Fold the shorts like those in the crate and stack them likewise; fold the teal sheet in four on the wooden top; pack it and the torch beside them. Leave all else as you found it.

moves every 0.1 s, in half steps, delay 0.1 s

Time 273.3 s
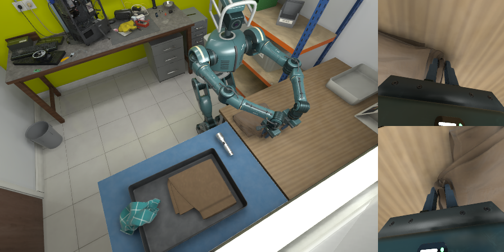C557 R610749390504600509457494590025e543688424 L639751404491600503544507410022e651687477

R504496491 L503496489
R501498496498500499500 L501500496
R502500499
hold
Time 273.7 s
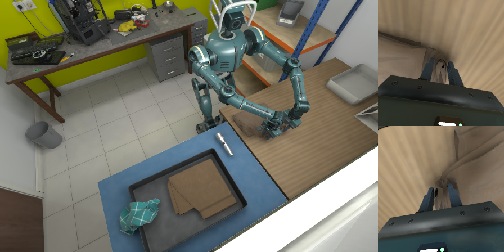C557 R610748388505600506457497590033e543688424 L640751403492600500543504410033e651687477

hold
hold
R504500491498500499506 L504500493498500499506
R508500483495500497511 L508500483495500497511
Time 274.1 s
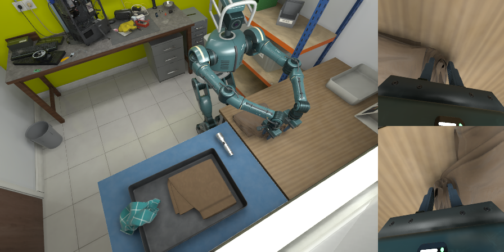C557 R611748388505600506457497590033e543688424 L640751402492600500543503410033e651687477

R511500478493500498500 L511500478493498498500
R511502478493500498503 L511500478493500498503
R511502478495500497500 L509502481495500497500
R509502481495500497503 L509504481495500497503
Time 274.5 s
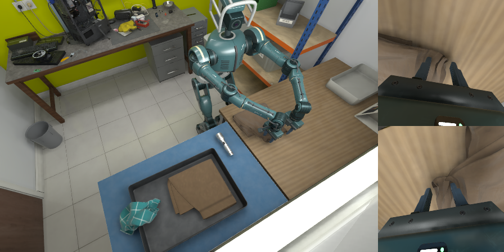C557 R613749384507600501457502590047e547688426 L642750398494600496543499410047e649687475

R510502483495500497500 L509504481495500497500
R506502486e547498541 L508502483495500497500
Re536498534 L505500488
R501500498498500501500
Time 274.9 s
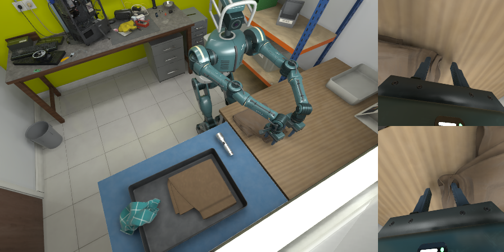C557 R614749381509600499457504590050e555688433 L644751395496600492544495410050e646688474

hold
hold
hold
hold
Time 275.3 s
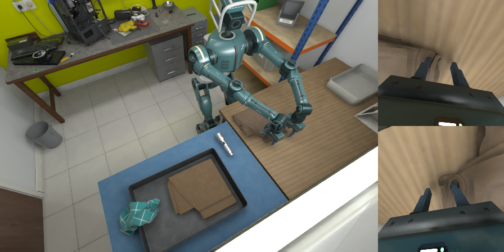C557 R614749381508600499457505590050e556688434 L644751394496600492543495410050e645688473

R506500490493500496500e468500467 L503500495493500498500
R506500486486500494500 L506500490486500494500
R503502487483500492500 L507500488483500492500
R507502488485498492500 L506500486485500492500
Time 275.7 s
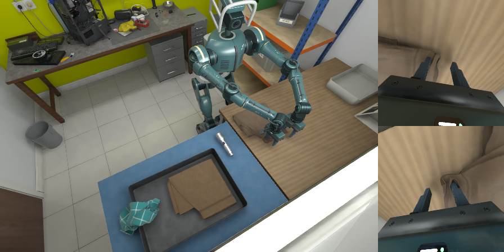C557 R615749378511599492457512589050e550688428 L644751393499599486543488411050e648688475

R511506480487498491500 L509504481486500494500
R511508480490500494500 L509506481488500495500
R505506488 L505506488
R501502496498500499500
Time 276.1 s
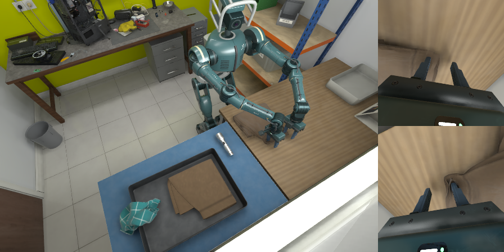C557 R617750375516597483457522588050e545688425 L646752389503597477542478412050e650688476

R499502498
hold
hold
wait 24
R500484500 L500482500
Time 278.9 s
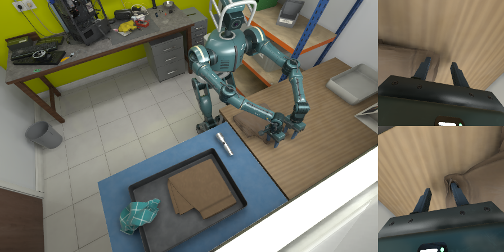C557 R617749375516597483457523588050e545688425 L646752389503597477542478412050e650688476

R499464502502500501500 L499464502502500501500
R499452502 L497452505e506470500
R496450507502500501500 L496452509502500501500e510468506
R477454521502500501500 L491454529502500501500
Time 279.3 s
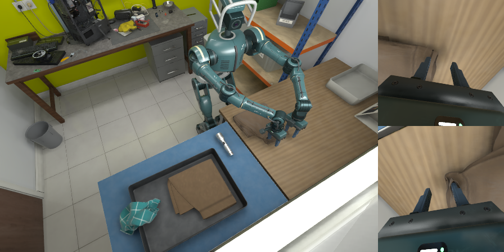C557 R617743375516597484457521588050e544685424 L646745390503597478542479412050e651685476

R456460537505500503503 L483460550505500503503
R443460549505500503500 L476458565507500502500
R438456554507500502500e414468467 L473454569507500502500
R435454557507500504500e419464477 L474454573507500502500
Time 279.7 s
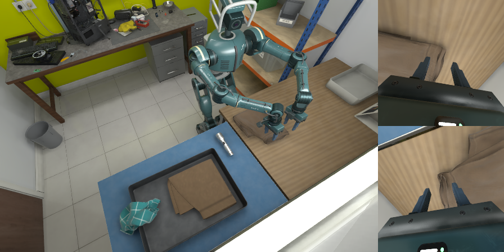C557 R609734382515598486457519588053e531680417 L643736399502598481543482412053e658679483

R435454557507500504500 L475454575507500504500
R435454559507500504500 L474454578507500504500
R437454557509500504503 L473452576507500504503e528472540
R451466542 L480464555
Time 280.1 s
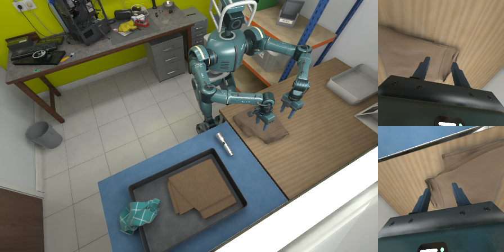C557 R596724394512599491457514589053e514673413 L637726415500599485543487411053e667674492

R478484518 L492486525
hold
L500500500502500501500
R501502502
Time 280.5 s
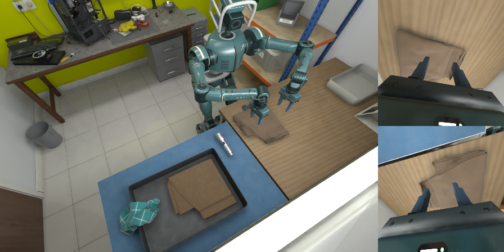C557 R589719400512599493457511589056e508671412 L635722422499599487544489411056e669671496

hold
hold
R500500500
hold
R500500500501500502496 L500502500500500500496
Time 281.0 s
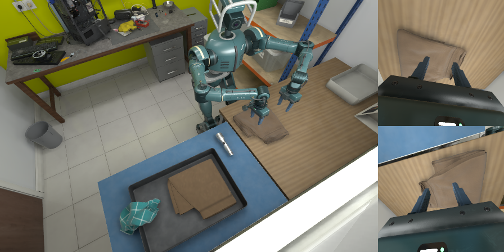C557 R589720400511599494456511589056e508671412 L635721422498599488544490411056e669671496

R492510523500500500500 L487512520
R480526557498500499494 L467526553498500499497
R470536581e464510497 L454536575
R468536588498500499497e466504499 L449538580498500499497
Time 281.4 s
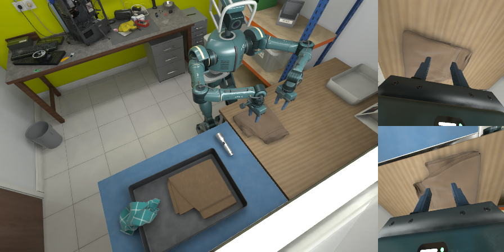C557 R587723408512599493457512589049e506672412 L630725429499599486544488411049e671672499

R468538588498500499500 L449540580498500499500
R468538588 L451540580498500499500
R472550578500500500500 L457550570e506514513
R476566563 L467568555
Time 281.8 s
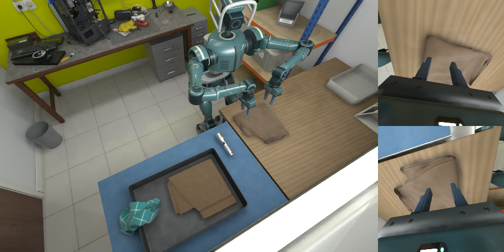C557 R580732426513599491457514589046e500674412 L619734446500599484543486411046e675675505

R481558538 L480558534
R492526517 L492528515
hold
hold
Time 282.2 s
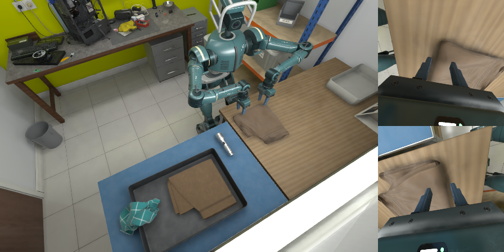C557 R577741433513599491457514589046e499680412 L616743452499599484543486411046e675679506

hold
hold
R506528490500500500509 L504528491502500499509
R507554481502500501500 L508554483
R504552484e504522501 L505550486502500501500
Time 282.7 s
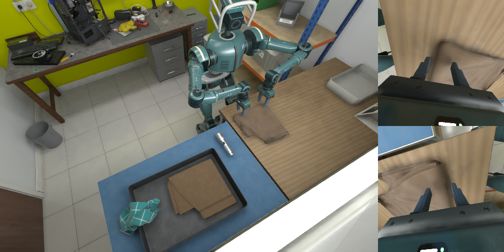C557 R578745432512599491457513589054e500681412 L616747451500599485543487411055e675680506

R501530496e504508501 L501528496
R501518502 L500518500
R500518500 L500516500
L500510500
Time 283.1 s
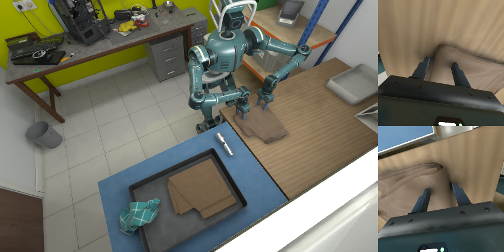C557 R578751431512599492457512589056e501684412 L616753450499599486543488411055e675684504

hold
hold
hold
R500504500502500499486 L500504500502500499486
hold
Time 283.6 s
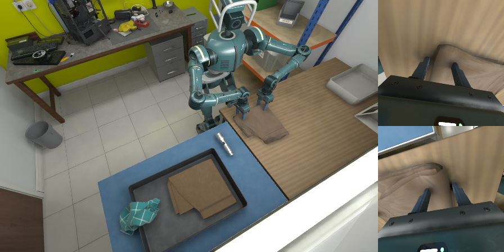C557 R578752431512599492457513589055e501685412 L616754450499599485543487411055e674685504

hold
R499504502501500502500 L501504502502500501497
R499504502501500502497
hold
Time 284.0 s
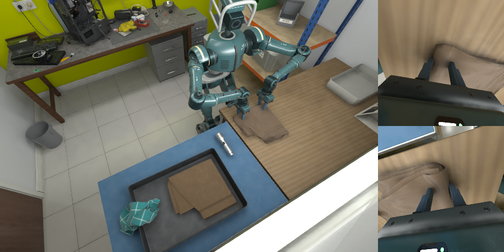C557 R578752430512599491457513589042e500685412 L617754450499599485543487411039e674685504

hold
R499504502502500501490 L499504504500500500490
R499504502502500501490 L499504504500500500490
R499506502502500501495 L501506502502500501495
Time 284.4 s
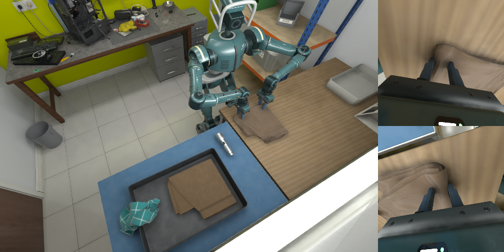C557 R578752430512599491457513589031e501685412 L616753450499599485543487411031e674685504

R499506502
hold
hold
R499506502502500501490 L502506501502500499490
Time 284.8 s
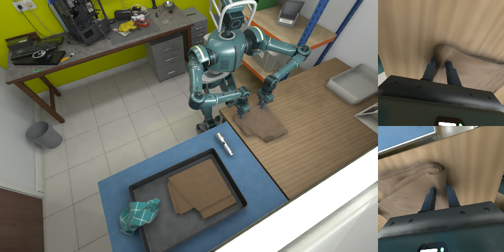C557 R578752430512599491457513589026e501685412 L616753450499599486543488411027e674685504

R499506502502500501490 L502506501502500499490
R499506502501500502494 L502506499500500500493
hold
hold
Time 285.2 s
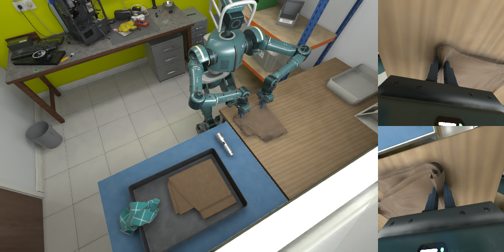C557 R578752431512599492456513589014e501685412 L616753450499599485543487411013e674685504

R498506501502500499500
hold
R500506500502500501496
R500506500502500501509
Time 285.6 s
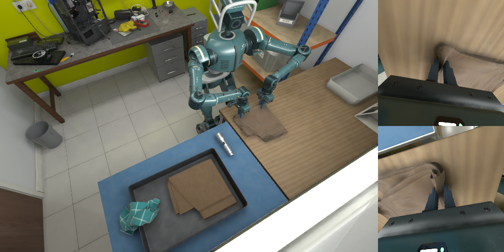C557 R578752431512599491456513589014e501685412 L616753450499599485543487411013e674685504

hold
R500500500500500500500 L500500500500500500500
hold
hold
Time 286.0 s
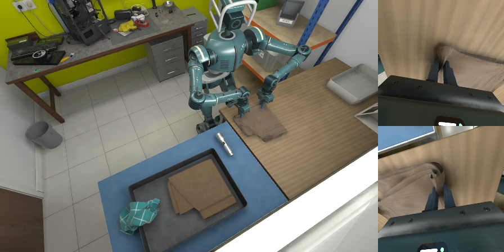C557 R578751431512599492456513589015e501685412 L616753450499599485543487411013e675684504

L502504499
hold
R499500498500500500493 L502500499500500500494
R501484496500500500493 L501484498500500500494
R502466493500500500494 L503466495502500499494
R504456493501500502495 L505454495
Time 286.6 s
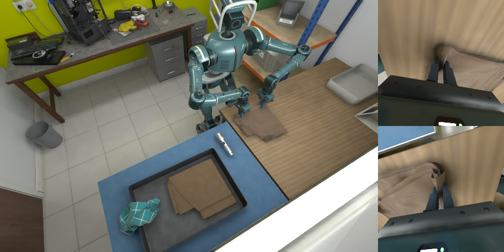C557 R578750430512599492456513589011e501684412 L616752450498599485543487411012e675684505

R503454495 L505454495500500500500
R504454493 L505454495
R502456493 L503456495
R501472496 L501472496
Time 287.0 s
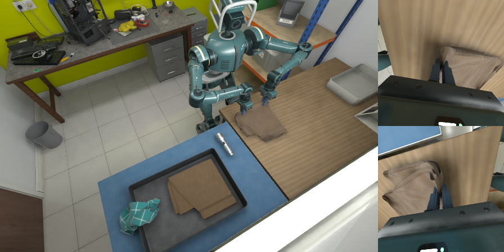C557 R579740429512599492456512589008e501679412 L617742448499599485543487411008e675679505

hold
L500500500
hold
hold
R507474488498500499500 L507472488498500499500
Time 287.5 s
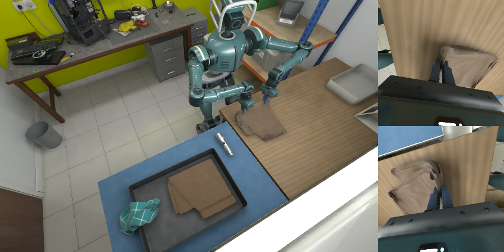C557 R579737428512599492456512589008e500678412 L617738448499599485543487411008e675678505

R513446473495500495500 L514444475495500497500
R514432469493502496500 L516430469493500496500e495460497
R514432469493502498500e503460503 L516432469493500496500
R514432469493500498500 L516432469495498495500
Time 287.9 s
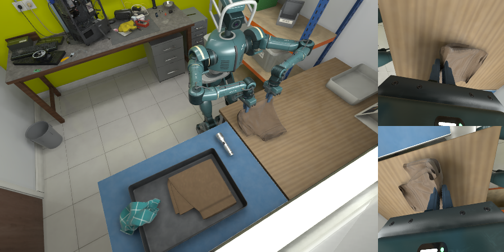C557 R582728424514598489457516589008e500674412 L620729443500598482543484411008e674673505

R516432469493500496500 L516434469495498495500
R516438467493500496500 L516438469493500496500
R515442465491500496500 L518442466491500496500
R517446464491500496500 L519444464491500496500
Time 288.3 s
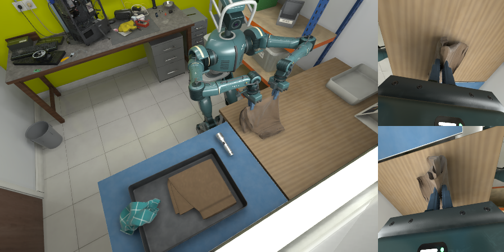C557 R585713418516597484457522588008e502667413 L623715436503597478543479412008e673667503

R517446462491502496500 L517444464490500494500
R517446462491502496500 L518446466492500494500
R517444464491500496500e510472508 L518446466493500496500
R517446464491500496500e508472508 L518446466491500496500
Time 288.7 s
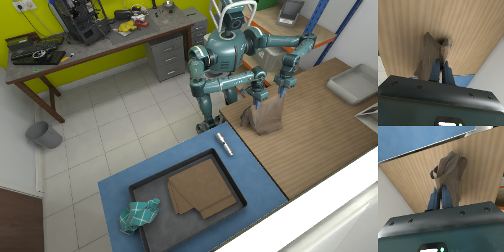C557 R589702410519596478459528587007e504662414 L627703428506596472542472414008e671662501

R515446465490500494500e510474508 L516444467490500494500
R515444463490500494500 L517442464490500494500
R515448465491500496500 L516448467491500496500
R511468478 L511468480
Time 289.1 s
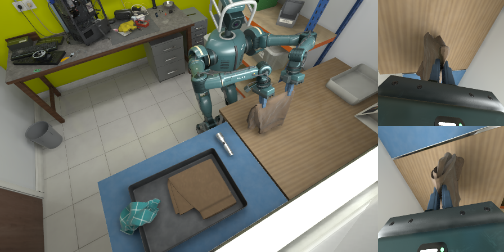C557 R592690402522593472459535584007e506656415 L630691421509593466541465416008e668658499

hold
hold
L500500500499500498500
hold
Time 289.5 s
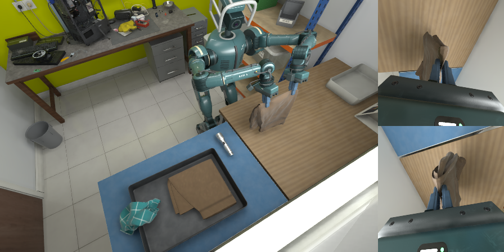C557 R594686400523593470460537584007e508655416 L632687418510593464541463416008e667656498

R498498501
R498492501e496490501 L501492502e501486504
R500478500e498478501 L501480502e501474504
R500466500e498466501 L501464502e501462502
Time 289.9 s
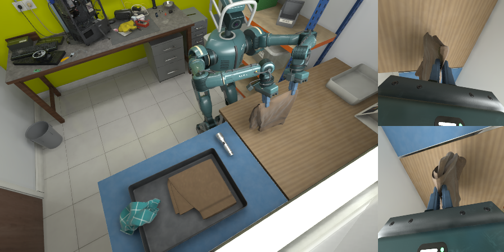C557 R593685400523593470460537584007e508654416 L632687418510593464540463416008e667655499

R498456501e498458501 L500456500e500458500
R498446499e499452502 L500446500e498452501
R499446498e501454502 L500448500e498454501
R500454500e500456500 L501454502e500456500
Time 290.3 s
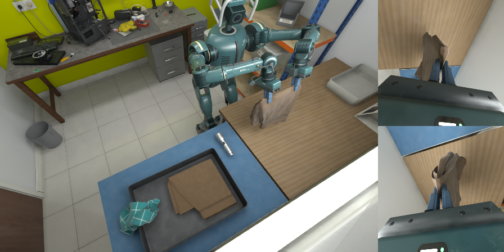C557 R593676400523593470460537584007e508645416 L632677418510593464541463417008e666646499

R500458500e498456501 L502458501e501458502
R500458500e498458501 L502458499e501458502
R498458501e498460501 L500458500e500460500
R498460501e498460499 L500460500e500460500
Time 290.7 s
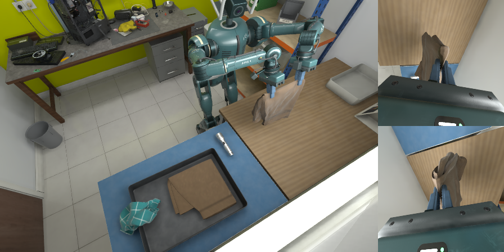C557 R593666400523593470460537584007e508636417 L632668418510593464541463416008e666637499

R500460500e498460499 L501460502e501460502
R500456500e498458501 L501458502e501458502
R500460500e498460501 L501460502e501460502
R500462500e498460501 L500460500e500460500
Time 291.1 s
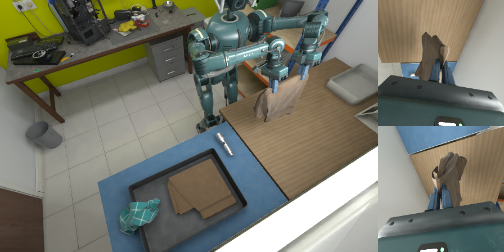C557 R593658400523593470460537584007e508627416 L632659418510593464541463416008e666628499

R499462498e498460499 L500460500e500460500
R498466501e498462499 L500466500e502462501
R498474501e495470497 L500476500e503468503
Re498486499
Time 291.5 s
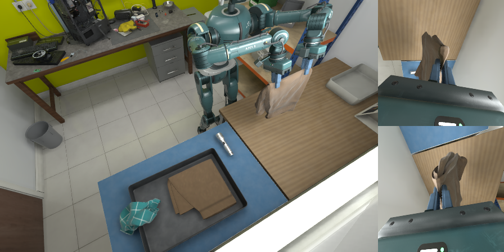C557 R593650400523593470460537584007e508619416 L632651418510593464540463416008e666620499

hold
hold
hold
L501496502
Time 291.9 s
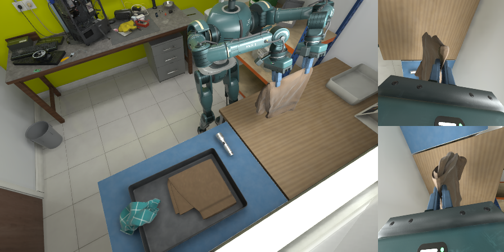C557 R593649399523593470460537584007e508617416 L632650418510593464541463416008e667618499

hold
hold
hold
hold
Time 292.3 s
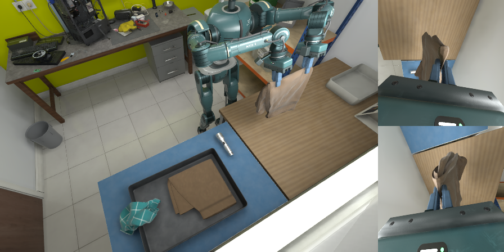C557 R593648400523593470460537584007e508617416 L632650418510593464540463416008e667618499

hold
hold
hold
hold
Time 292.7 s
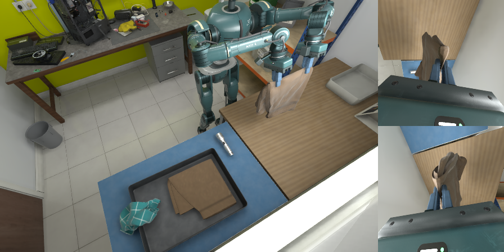C557 R593648400523593470460537584007e508617416 L632650418510593464540463416008e667618499

hold
hold
hold
hold
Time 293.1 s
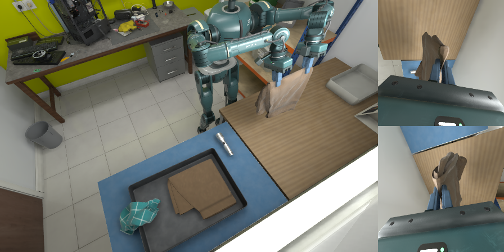C557 R593648400523593470460537584007e508617416 L632650418510593464541463416008e667618499

hold
hold
B500499500
B500498500
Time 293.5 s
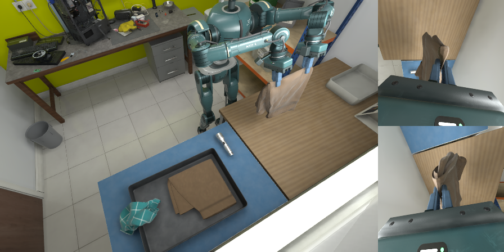C557 R593648400523593470460537584007e508617416 L632650418510593464541463416008e667618499

L500498500 B500496500
B499494500
B499493500
B499492500
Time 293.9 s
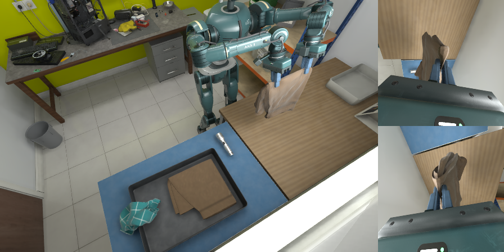C557 R592648399523593470460537584007e506617416 L630650417510593464541463416008e665618498

B500491500
B500490500
B499490500
B499490500
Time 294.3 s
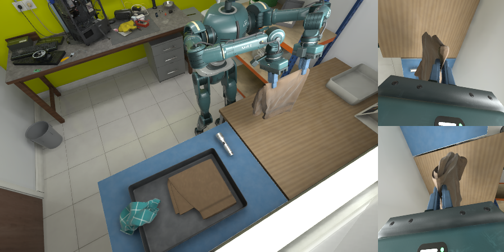C557 R588648397523593470460537584007e503617414 L626650416510593464541463416008e662618497

B499490500
B500490500
B500491500
B499492500
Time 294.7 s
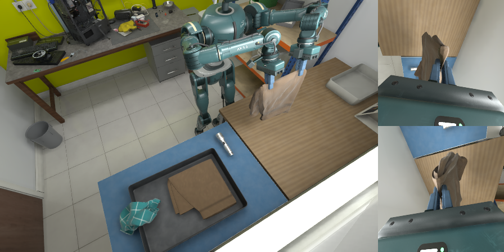C557 R584648396523593470460537584007e499617413 L622650414510593464540463416008e658618495

B499493500
B499494500
B500496500
B500498500
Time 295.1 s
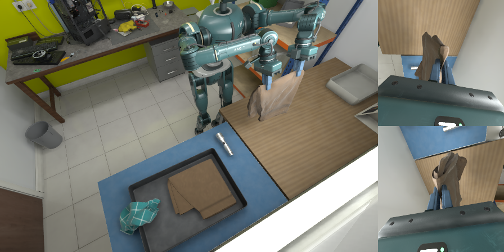C557 R581648395523593470460537584007e496617411 L620650413510593464540463416008e655618494

hold
hold
hold
hold
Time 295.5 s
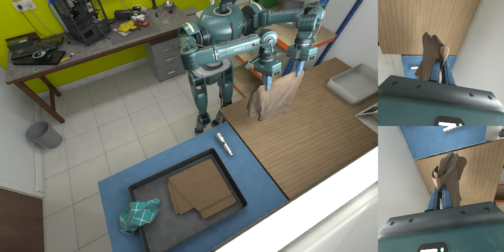C557 R581648395523593470460537584007e495617411 L620650413510593464541463416008e654618494

R500500500 L500500500
hold
hold
hold
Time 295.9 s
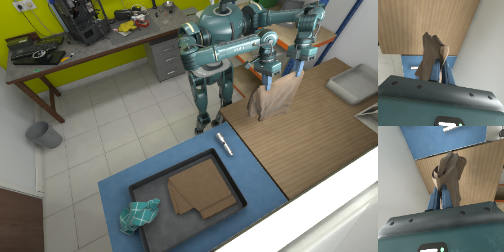C557 R581648395523593470460537584007e495617411 L620650413510593464541463416008e654618494

hold
hold
hold
hold
